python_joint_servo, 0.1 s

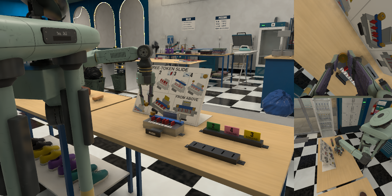R joints -29 111 75 112 65 96 -114, 585 -223 113, 0 1 -100, 46 -89 0, 25. Torso joints 573. Base. Camera -450 -497 415, 94 24 -26, 25 -97 -3
arm.servo_j([-0.502, 1.940, 1.308, 1.948, 1.129, 1.668, -1.998])
arm.gripper.move(0.025)
torso.move(0.573)
base.move(0.000, 0.000, 0.000)

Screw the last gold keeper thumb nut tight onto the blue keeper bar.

arm.servo_j([-0.356, 1.958, 1.330, 1.915, 1.124, 1.657, -2.218])
arm.gripper.move(0.000)
torso.move(0.572)
